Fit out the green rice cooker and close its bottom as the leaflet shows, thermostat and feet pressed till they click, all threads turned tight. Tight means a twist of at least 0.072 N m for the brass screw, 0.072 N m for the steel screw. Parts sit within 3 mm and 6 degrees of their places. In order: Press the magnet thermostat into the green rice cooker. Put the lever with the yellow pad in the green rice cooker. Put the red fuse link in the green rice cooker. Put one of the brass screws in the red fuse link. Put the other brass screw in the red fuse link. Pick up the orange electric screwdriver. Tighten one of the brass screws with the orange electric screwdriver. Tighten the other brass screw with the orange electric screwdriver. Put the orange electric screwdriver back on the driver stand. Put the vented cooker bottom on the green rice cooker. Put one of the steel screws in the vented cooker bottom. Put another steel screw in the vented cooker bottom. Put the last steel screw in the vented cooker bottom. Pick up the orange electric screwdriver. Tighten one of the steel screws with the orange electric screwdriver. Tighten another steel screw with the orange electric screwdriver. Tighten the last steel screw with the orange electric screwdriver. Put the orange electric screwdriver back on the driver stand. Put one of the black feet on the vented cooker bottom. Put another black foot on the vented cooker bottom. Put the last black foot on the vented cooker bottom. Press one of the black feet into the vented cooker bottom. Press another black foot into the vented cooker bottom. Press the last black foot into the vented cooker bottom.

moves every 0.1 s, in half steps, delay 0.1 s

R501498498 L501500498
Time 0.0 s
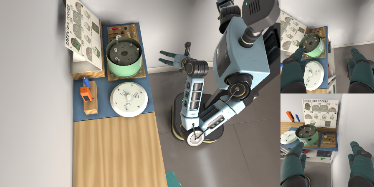C565 R555707519417554485480498598112t519434631i519566631m481566631r481434631e644740520 L546713399473565571596527512112t519566631i519434631m481434631r481566631e564733308

R501494498 L501494498
R501482498e500482500 L502482497e500482500
R504464498e500464500 L502464497e500464500
R504444498e499448502 L504446498e499448502
R504432498e496438505 L504434498e495438504
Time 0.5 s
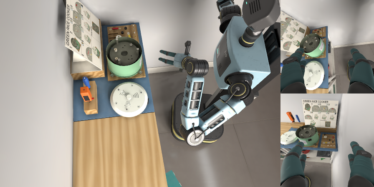C565 R555705519417554484480498598112t519434631i519566631m481566631r481434631e644738521 L546711399473565571596527512112t519566631i519434631m481434631r481566631e564731308

R502432497e496436505 L504434498e495438504
R501436498e498440503 L501438498e496440502
R501442498e500444500 L501442498e500444500
R502442497e500444500 L501442498e501444498
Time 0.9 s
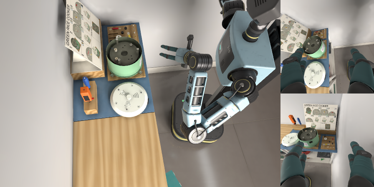C565 R555694519417554485480498598112t519434631i519566631m481566631r481434631e643728521 L546701399473565571596527512112t519566631i519434631m481434631r481566631e563721309

R502448497e502448497 L502448497e504448498
R502460497e505458494 L502462497e508458496
hold
hold
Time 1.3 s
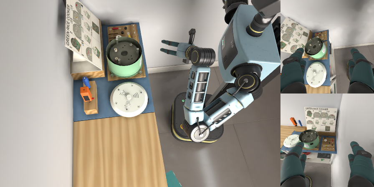C565 R555686519417554485480498598112t519434631i519566631m481566631r481434631e643720521 L546692399473565571596527512112t519566631i519434631m481434631r481566631e564713308

hold
hold
hold
R500496493497500500500
R494494481489498505500
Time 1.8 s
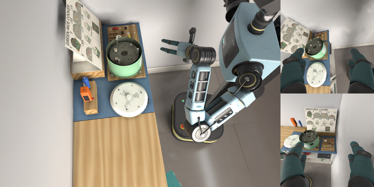C565 R555685519417554485480498598112t519434631i519566631m481566631r481434631e644719520 L546692399473565571596527512112t519566631i519434631m481434631r481566631e564712308

R481488462476494510500
R469478438457490516500e497506498
R459466411434486519500e495506496
R455452391412482520500e495508496
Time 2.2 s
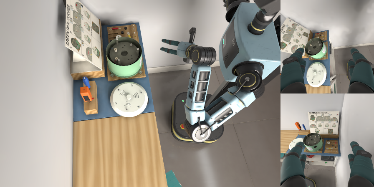C565 R553684514416548477478507597112t519434631i519566631m481566631r481434631e643719520 L546691399473565571596527512112t519566631i519434631m481434631r481566631e564712308

R457434375387478517500e490514493
R462416371361474511500e489518492
R471400380337468500500e485520489
R475390405313462485500e484524488
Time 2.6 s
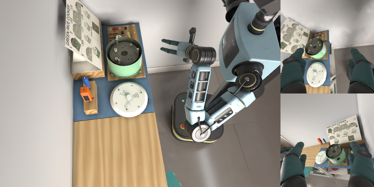C565 R545675495416521449466553578112t519434631i519566631m481566631r481434631e642721520 L546691399473565571596527512112t519566631i519434631m481434631r481566631e564712308

R473390441292456470500e483528485
R465404484275452453500e482530484 L503498500
R444440526259446434500e481530482
R416498558243438415500
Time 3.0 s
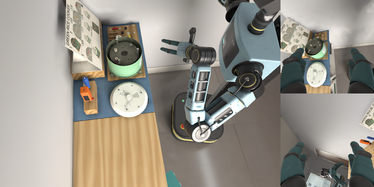C565 R541657483428467439470594484112t519434631i519566631m481566631r481434631e639724518 L546691399473565571596527512112t519566631i519434631m481434631r481566631e564712308

R383578566230428396500
R362664541223424381500
R358734491229424370500e462522487
R379780432242430365500e460514493
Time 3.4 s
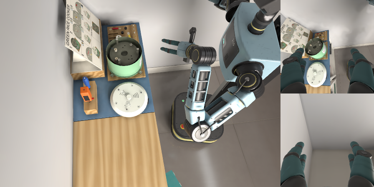C565 R525661493418447481525496403112t519434631i519566631m481566631r481434631e635729515 L546691399473565571596527512112t519566631i519434631m481434631r481566631e564711308

R416792387261444364500e460504501
R459780372284464366500e462502502
R498746377307484370500e467502501
R524704402332504378500e472504497
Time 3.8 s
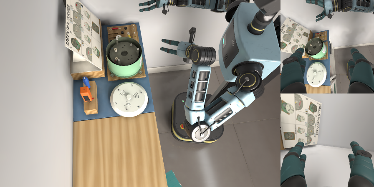C565 R508705481401499488501400496112t519434631i519566631m481566631r481434631e630732513 L546691399473565571596527512112t519566631i519434631m481434631r481566631e564711308

R539658429356520388500e477506494
R542616456381532402500e480510490
R541582478402536417500e485512487
R535556489423536432500e488514486
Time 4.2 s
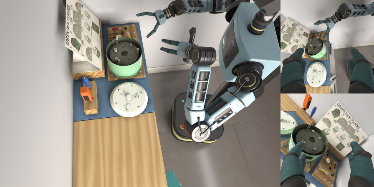C565 R512734468413543474453447570112t519434631i519566631m481566631r481434631e626733512 L546691399473565571596527512112t519566631i519434631m481434631r481566631e564711308

R531538495441532445500e492512487
R524524498459524461500e493510490
R517514500474516474500
R510506500
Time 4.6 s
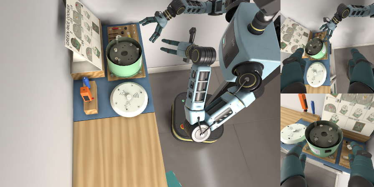C565 R517742467425559469457493590112t519434631i519566631m481566631r481434631e625735510 L546691399473565571596527512112t519566631i519434631m481434631r481566631e564711308

hold
hold
hold
hold
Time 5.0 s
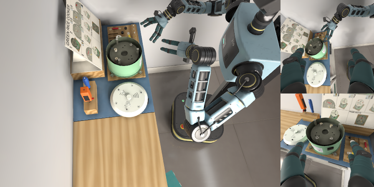C565 R518743467428562469460500592112t519434631i519566631m481566631r481434631e625736509 L546691399473565571596527512112t519566631i519434631m481434631r481566631e564711308

hold
hold
R504498498
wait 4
Re498516482
Re497536456
Re496554430
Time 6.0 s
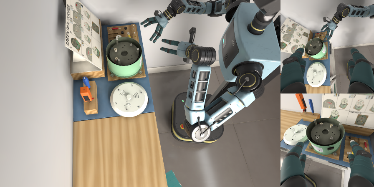C565 R518743467428562469460500592112t519434631i519566631m481566631r481434631e625736509 L546691399473565571596527512112t519566631i519434631m481434631r481566631e564711308

Re493560414
Re489558403
Re489548410
hold
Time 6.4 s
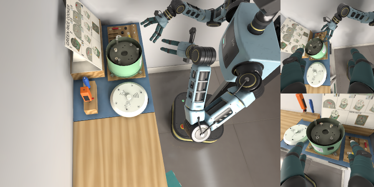C565 R518743467428562468460500592112t519434631i519566631m481566631r481434631e624745497 L546691399473565571596527512112t519566631i519434631m481434631r481566631e564711308

hold
hold
hold
hold
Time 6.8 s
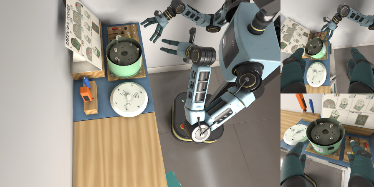C565 R518743466428562469460500592112t519434631i519566631m481566631r481434631e624748490 L546691399473565571596527512112t519566631i519434631m481434631r481566631e564711308

hold
L503500500501500498500
L508498503505500494500
L519496511512500479500e505506496
L532492521524498460500e510510493
L548484530537498435500e517516487
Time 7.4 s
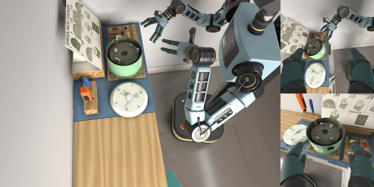C565 R518743466428562469460500592112t519434631i519566631m481566631r481434631e623748489 L547691400476564573597523512112t519566631i519434631m481434631r481566631e564712308

R503498500 L560472533547496411500e523524485
L567452534557494383500e530528482
L564426527566492355500e537532480
L552396513570492326500e544536477
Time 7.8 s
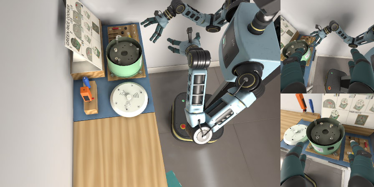C565 R518743466428562469460500592112t519434631i519566631m481566631r481434631e623748489 L556688405498552586597479515112t519566631i519434631m481434631r481566631e567714306

L524370495571494297500e549538476
L478350469571498270500e555538475
L417348440574508245500e560536475
L349370408580518227500e566534474
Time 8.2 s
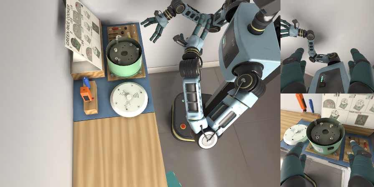C565 R518743466428562469460500592112t519434631i519566631m481566631r481434631e623748490 L562669406523502597531405495112t519566631i519434631m481434631r481566631e574719302

L284418378590528212500
L235490355603536204500
L210572334621534207500
L219642321636522223500
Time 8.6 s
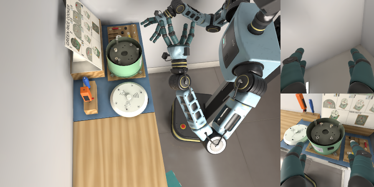C565 R518743466428562469460500592112t519434631i519566631m481566631r481434631e623748490 L534650390485445582410472465112t519566631i519434631m481434631r481566631e584723298

L261690319641502247500e543510484
L320710325639482277500e528504488
L383708338629466305500e516500492
L437694355616454327500e505498496
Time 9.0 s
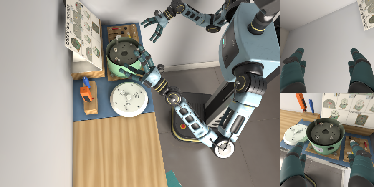C565 R518743466428562469460500592112t519434631i519566631m481566631r481434631e623748490 L492674361418470548469595505112t519566631i519434631m481434631r481566631e592724294

L484672375603448347500e498498499
L523650396590446363500e493496500
L553628417576446378500e491494499
L570606434564450391500
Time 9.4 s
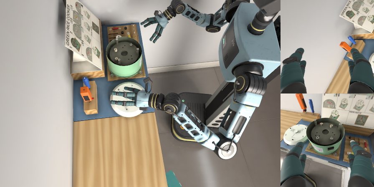C565 R518743466428562469460500592112t519434631i519566631m481566631r481434631e623748490 L484704340408530525539569561112t519566631i519434631m481434631r481566631e594724293

L578584450552454404500
L579564463541460416500
L572548473530468431500
L561532480522476446500
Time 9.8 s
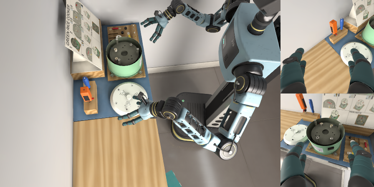C565 R518743466428562469460500592112t519434631i519566631m481566631r481434631e623748490 L495720330429568521545521587112t519566631i519434631m481434631r481566631e593723293

L547520487513482462500
L530510492508488476500
L515504496504494488500
hold
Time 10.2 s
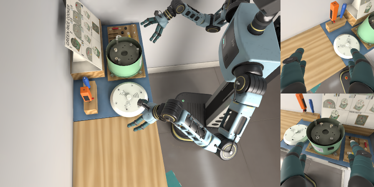C565 R518743466428562469460500592112t519434631i519566631m481566631r481434631e623748490 L503725328445581521537501593112t519566631i519434631m481434631r481566631e593722292

hold
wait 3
L504496501
L506496502
hold
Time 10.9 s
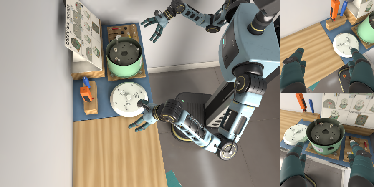C565 R518743466428562469460500592112t519434631i519566631m481566631r481434631e623748490 L504725327447582521537500593112t519566631i519434631m481434631r481566631e592722292

hold
hold
hold
B503499499
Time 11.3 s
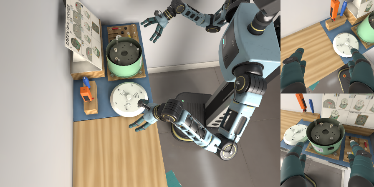C565 R518743466428562469460500592112t519434631i519566631m481566631r481434631e623748490 L504725328447582521537500593112t519566631i519434631m481434631r481566631e593722292

B511496496
B523491492
B535486488
B545482484
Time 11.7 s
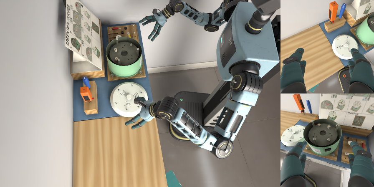C565 R514742471427562470462500592112t519434631i519566631m481566631r481434631e620748492 L498725332447582522538500592112t519566631i519434631m481434631r481566631e587722295

B551479482
B553479481
B551479482
B547481483
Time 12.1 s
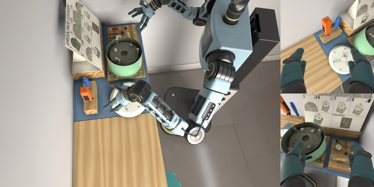C565 R496743489426562474467500594112t519434631i519566631m481566631r481434631e605748503 L472725352449582525543500590112t519566631i519434631m481434631r481566631e562722308

B540484486
B530488489
B518493493
hold
